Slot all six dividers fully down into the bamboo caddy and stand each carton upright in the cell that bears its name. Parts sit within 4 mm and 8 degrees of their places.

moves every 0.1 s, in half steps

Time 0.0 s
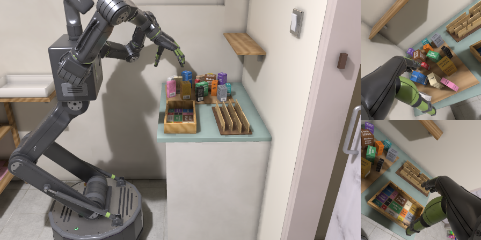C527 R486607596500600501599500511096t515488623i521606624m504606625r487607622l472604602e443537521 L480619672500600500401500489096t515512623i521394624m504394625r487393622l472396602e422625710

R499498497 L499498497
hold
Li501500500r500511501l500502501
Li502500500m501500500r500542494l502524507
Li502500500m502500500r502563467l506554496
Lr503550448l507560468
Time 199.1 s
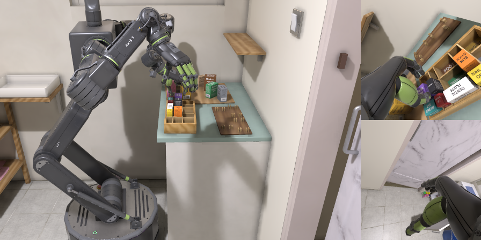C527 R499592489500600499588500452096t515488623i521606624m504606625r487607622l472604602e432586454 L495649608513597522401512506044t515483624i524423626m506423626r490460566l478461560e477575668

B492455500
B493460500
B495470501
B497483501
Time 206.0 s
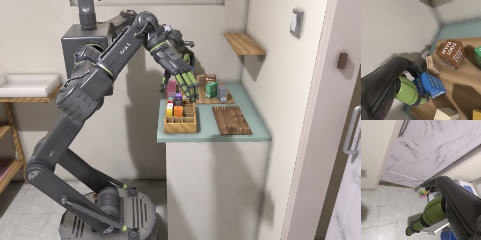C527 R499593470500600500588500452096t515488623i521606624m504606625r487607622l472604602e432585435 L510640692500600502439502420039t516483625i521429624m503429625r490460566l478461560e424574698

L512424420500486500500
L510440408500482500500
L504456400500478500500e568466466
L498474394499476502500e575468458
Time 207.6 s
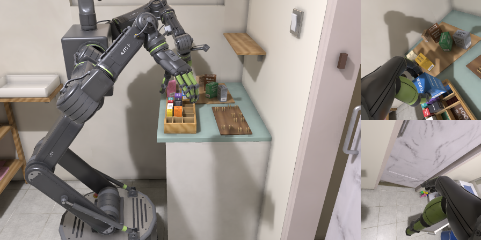C527 R499593469500600500588500452096t515488623i521606624m504606625r487607622l472604602e433585435 L507630618500600503494503400039t516483625i521429624m503429625r490460566l478461560e471554652

hold
hold
hold
hold
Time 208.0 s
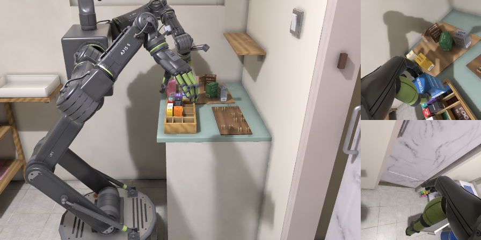C527 R499593469500600500588500452096t515488623i521606624m504606625r487607622l472604602e433585435 L507630618500600503494503400039t516483625i521429624m503429625r490460566l478461560e471554652

hold
hold
L504500508495496503500
L509508510492494504500
L510524508492494504500
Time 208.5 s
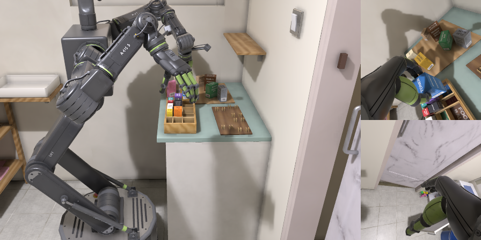C527 R499593469500600500588500452096t515488623i521606624m504606625r487607622l472604602e433585435 L508631618498600500496500400039t516483625i521429624m503429625r490460566l478461560e471555653

L506540506493494502500
L503542505
L499534502
L498518499
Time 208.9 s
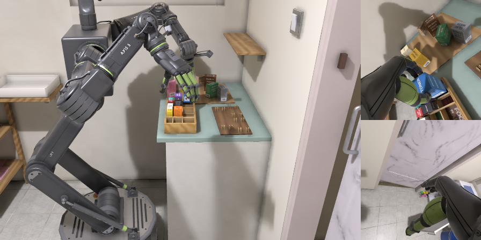C527 R499593470500600500588500452096t515488623i521606624m504606625r487607622l472604602e433585435 L509640619497600497499497400039t516483625i521429624m503429625r490460566l478461560e472561654

L496506501
hold
hold
L499498504
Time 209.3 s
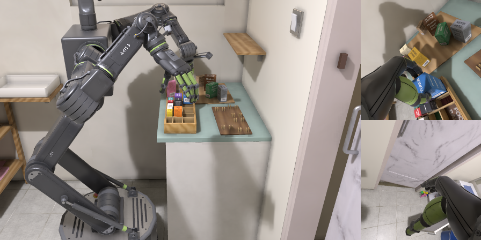C527 R499593469500600500588500452096t515488623i521606624m504606625r487607622l472604602e433586435 L509641619497600497499497400039t516483625i521429624m503429625r490460566l478461560e473561654

L499498504499500502500
hold
hold
hold
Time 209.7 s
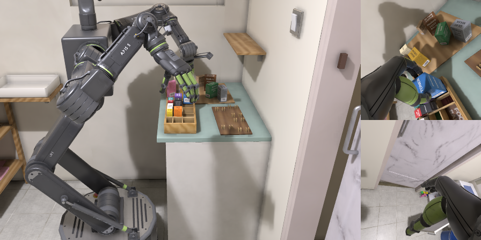C527 R499593469500600500588500452096t515488623i521606624m504606625r487607622l472604602e433585435 L509641619496600497499497400039t516483625i521429624m503429625r490460566l478461560e473561654

L497500501
L497510501
L497524501
L497538501
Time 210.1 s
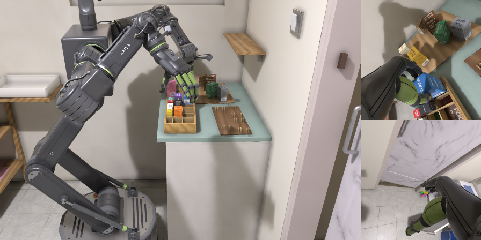C527 R499593469500600500588500452096t515488623i521606624m504606625r487607622l472604602e433585435 L509644619496600497499497400039t516483625i521429624m503429625r490460566l478461560e473563653

L497548503e508522494
L497540503
L497526501
L497510501
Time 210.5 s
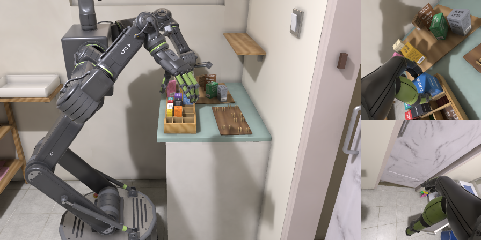C527 R499593469500600500588500452096t515488623i521606624m504606625r487607622l472604602e433585435 L509652619496600497499497400039t516483625i521429624m503429625r490460566l478461560e475568652

L497502501
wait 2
Lt500497499i500499500m500499500
Lt501500500i500500501m500501500
Lt500502500i500498500m500498500
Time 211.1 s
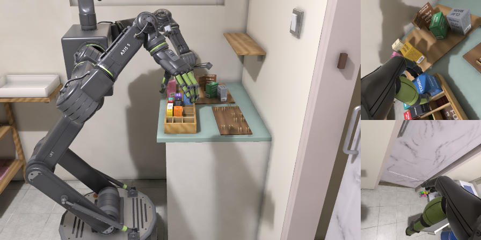C527 R499593469500600500588500452096t515488623i521606624m504606625r487607622l472604602e433585435 L509653619496600497499497400041t516484625i521428625m503428625r490460566l478461560e475568652

Lt500504500i500497500m500496500
Lt499504500i500494500m500493500
Lt499502499i501495500m502494500
Lt499500499i502497500
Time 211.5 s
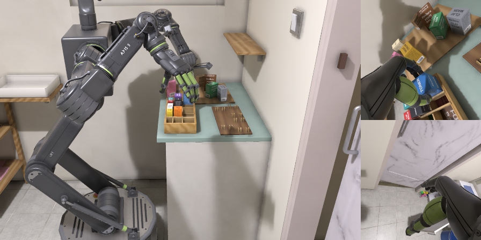C527 R499593469500600500588500452096t515488623i521606624m504606625r487607622l472604602e433585435 L509653619496600497499497400050t516488625i521423625m504422625r490460566l478461560e475568652

Lt499498499m502499500
Li502499500
Lt500499500
L497492501
L497482501
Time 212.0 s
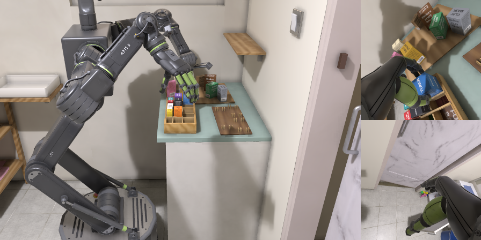C527 R499593469500600500588500452096t515488623i521606624m504606625r487607622l472604602e433585435 L509653619496600497499497400050t515486624i524421625m506421625r490460566l478461560e475568652

L499472502
L497470501
L497476501
hold
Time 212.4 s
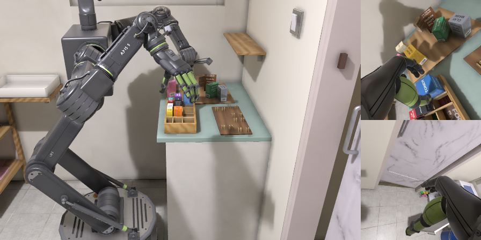C527 R499593469500600500588500452096t515488623i521606624m504606625r487607622l472604602e433585435 L509648619496600497499497400050t515486624i524421625m506421625r490460566l478461560e474565653

hold
hold
L501490522498498499500t500495500i500505500m500505500
L504482546499496497500
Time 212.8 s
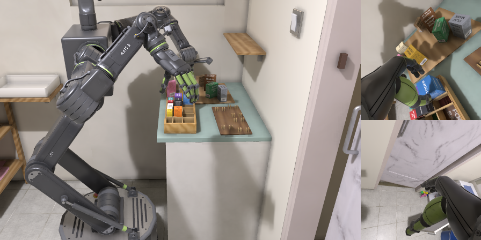C527 R499593469500600500588500452096t515488623i521606624m504606625r487607622l472604602e433585435 L509646621496600496499496400048t515485624i524422625m506422625r490460566l478461560e473564654

L507484574501490496500t500495500i500505500m500505500e476488540
L512492595502484494500t500496500i500504500m500504500e470488547
L517500607503482492500t500497500
L517504607503480491500t500491499i499504500m500504499r500500499l501500499
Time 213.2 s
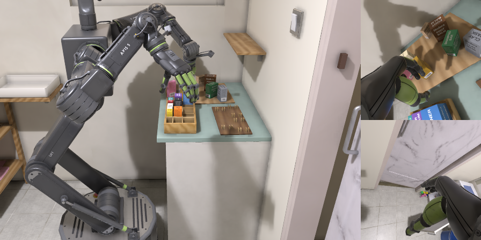C527 R499593470500600500588500452096t515488623i521606624m504606625r487607622l472604602e433586435 L513645639501600497509497400036t515479624i524428625m506428625r490460566l478461560e467563665

L517508605503480491500t500499500i500501500m500501500r500500499l501500500
L519510608505480491500t501489497i499506499m500506498r500500499l500500499
L519510608505478491500t500503501i500499501m500499501r500500501l500501500e474530540
L517510607505478491500i500498501
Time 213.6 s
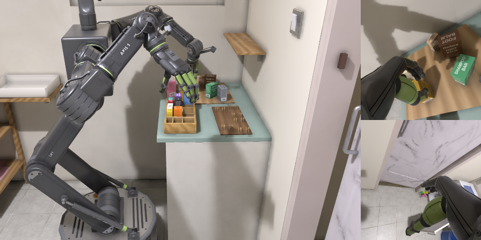C527 R499593469500600500588500452096t515488623i521606624m504606625r487607622l472604602e433586435 L518647662507600500524499403024t516472623i523432625m506432624r490460566l479461559e461567674

L517512607505480491500
L519510606505480491500e484532522
L519510606505478491500l500499500
L517512605507478492500
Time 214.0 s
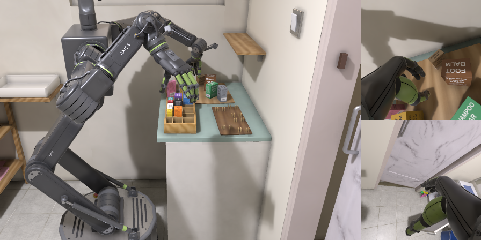C527 R499593470500600500588500452096t515488623i521606624m504606625r487607622l472604602e432586435 L522649685513599505539500408033t515478625i523429626m506429626r490460566l479461560e458574679

L520514604507478492500
L521516596507480492500
L519518574506482494500
L518520548506486496500
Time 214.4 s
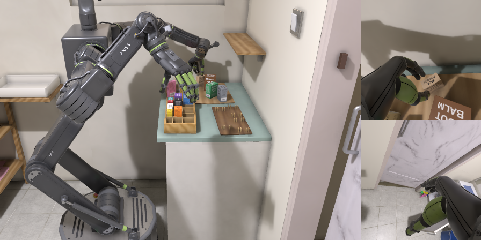C527 R499593470500600500588500452096t515488623i521606624m504606625r487607622l472604602e432586435 L527653706516598512553502415034t515478625i523429626m506429626r490460567l478461560e460581677

L512512521504492495500
hold
hold
hold
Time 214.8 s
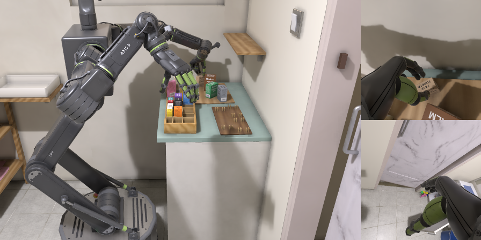C527 R499593470500600500588500452096t515488623i521606624m504606625r487607622l472604602e432586435 L529655709517597514556502417034t515478625i523429626m506429626r490460567l478461560e462583675

L498510499500500500500
L500520500
L500524500
L499520502498500499500
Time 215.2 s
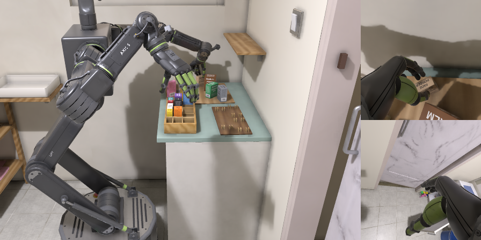C527 R499593470500600500588500452096t515488623i521606624m504606625r487607622l472604602e432586435 L529658709517598514556502417034t515478625i523429626m506429626r490460567l478461560e463586674

L498512499
hold
L498498499500500500500
hold
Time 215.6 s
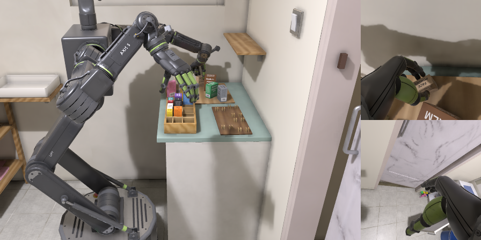C527 R499593470500600500588500452096t515488623i521606624m504606625r487607622l472604602e432586435 L529660709517598513556501417034t515478625i523429626m506429626r490460567l478461560e463587673

hold
Lt501492500i498506500m498506500
Li498508500m498508500
hold
Li499504499m500504499
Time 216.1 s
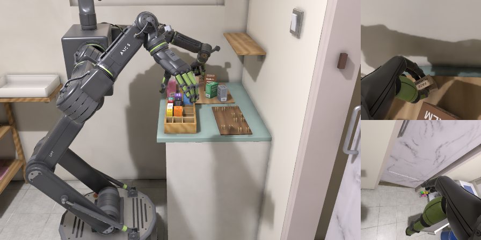C527 R499593470500600500588500452096t515488623i521606624m504606625r487607622l472604602e432586435 L529660709517598513556501417023t516473625i522435626m504435626r490460567l478461560e463587673

Lt500494498i499505498m500505498
Lt500491498i498506498m500506498
Lt501488497i499507498m500506498
Lt501486496i499508498
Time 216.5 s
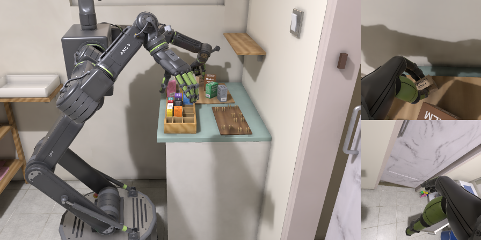C527 R499593470500600500588500452096t515488623i521606624m504606625r487607622l472604602e432586435 L529660709517598513556501417021t516473625i520436625m504437625r490460567l478461560e463587673

Lt501483495i500508499m501505498
Lt501481495i501508499
L497498501
hold
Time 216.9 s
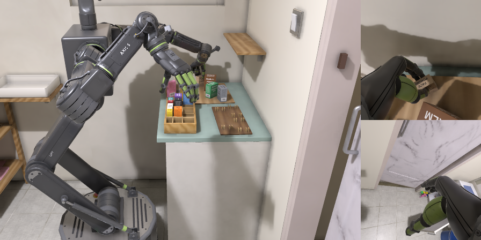C527 R499593470500600500588500452096t515488623i521606624m504606625r487607622l472604602e432586435 L529660709517598513556502417021t516471625i521435626m504435626r490460567l478461560e463587673

L497496501
L492478499500504500500e494476511
L486456497500510500500
L473430491500522500500
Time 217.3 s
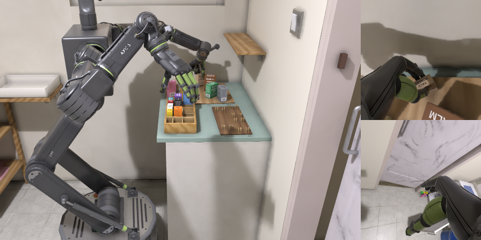C527 R499593470500600500588500452096t515488623i521606624m504606625r487607622l472604602e432586435 L528656708518598513553502415021t516471625i522435627m504435626r490460567l478461560e461582676

L463416479500532500500
L460420463500536500500
L462434449498538499500e435470544
L467448434500538500500
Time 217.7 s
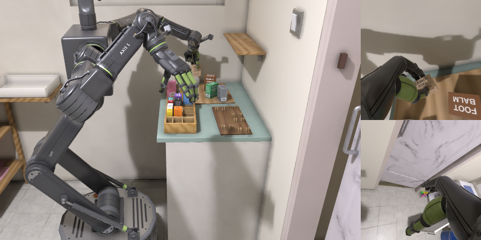C527 R498593470500600500588500452096t515488623i521606624m504606625r487607622l472604602e432586435 L520640701520598508530502405020t516471625i522435627m504435626r490460567l478461560e446571688

L471460423500538500500
L476474410499538502500
L476484403499536502500
L475488399498536499500e496488499
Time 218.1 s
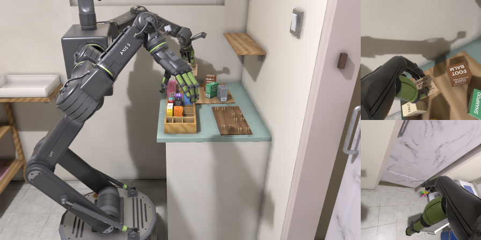C527 R499593470500600500588500452096t515488623i521606624m504606625r487607622l472604602e433585435 L515634685521598503506502400020t516471625i522435627m504435626r490460567l478461560e440568691

L476488397498538499500e502482494
L476488397499538502500
L476490397499538502500
L477490397499538502500
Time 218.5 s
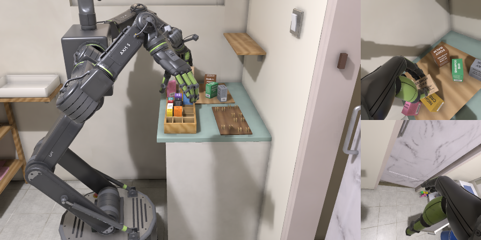C527 R499593470500600500588500452096t515488623i521606624m504606625r487607622l472604602e433585435 L509632659520598496474502403020t516471625i522435627m504435626r490460567l478461560e441565689

L477490397497536501500e525486483
L477488397498536499500e532484475
L476488397500538500500e535482472
L476490397500538500500e539482467
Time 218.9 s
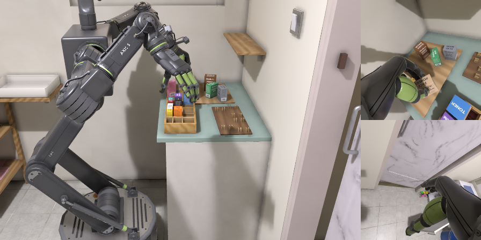C527 R499593470500600500588500452096t515488623i521606624m504606625r487607622l472604602e433586435 L504630636518598491449502414020t516471625i522435627m504435626r490460567l478461560e448562684

L477490397499538502500e542484462
L477490399499538502500e544484458
L477488399497538501500e541482453
L477488399498536499500
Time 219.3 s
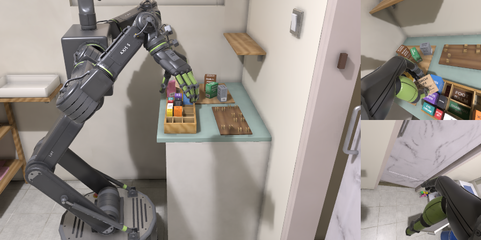C527 R499593469500600500588500452096t515488623i521606624m504606625r487607622l472604602e433585435 L500628616515598487429501429020t516471625i522435627m504435626r490460567l478461560e457558675

L477488397500538500500
L477490397500538500500
L477490399497536501500e539490439
L476494403497538501500e534488437
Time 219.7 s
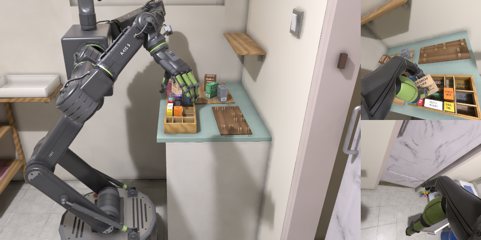C527 R499593469500600500588500452096t515488623i521606624m504606625r487607622l472604602e433585435 L494626591509598483411501454020t516471625i522435627m504435626r490460567l478461560e467556661

L478500408500538500500
L479514423500538500500
L479530438498538499500
L480548458498536499500
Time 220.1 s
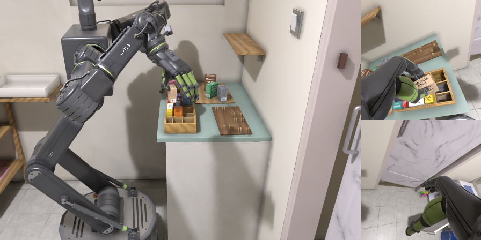C527 R499593469500600500588500452096t515488623i521606624m504606625r487607622l472604602e433585435 L489630573504598482402501482020t516471625i522435627m504435626r490460567l478461560e473558650

L480560472498534499500e516538489
L484558486498528499500
L489546496500520500500
L493524502500510500500
